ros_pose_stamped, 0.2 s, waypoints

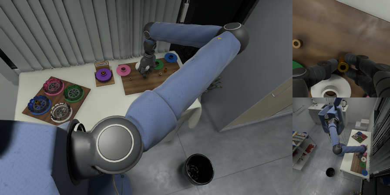R 707 -458 957, 0 0 -100, -38 92 0, 12, tips 0 -17 177, 15 16 178, -15 18 178. Base. Camera -48 -267 1908, 50 -14 -86, -16 -99 7
pose: {position: {x: 0.7068, y: -0.4577, z: 0.9566}, orientation: {x: -0.195, y: 0.981, z: 0.000, w: 0.000}}
gripper: {position: 0.0120}
thumb: {thumb_x: 0.0000, thumb_y: -0.0175, thumb_z: 0.1768}
index: {index_x: 0.0152, index_y: 0.0161, index_z: 0.1783}
middle: {middle_x: -0.0152, middle_y: 0.0179, middle_z: 0.1779}
base: {forward: 0.0000, left: 0.0000, turn_left: 0.000}

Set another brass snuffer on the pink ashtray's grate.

pose: {position: {x: 0.7070, y: -0.4568, z: 0.9798}, orientation: {x: -0.195, y: 0.981, z: 0.000, w: 0.000}}
gripper: {position: 0.0000}
thumb: {thumb_x: 0.0000, thumb_y: -0.0091, thumb_z: 0.1736}
index: {index_x: 0.0152, index_y: 0.0101, index_z: 0.1758}
middle: {middle_x: -0.0152, middle_y: 0.0116, middle_z: 0.1758}
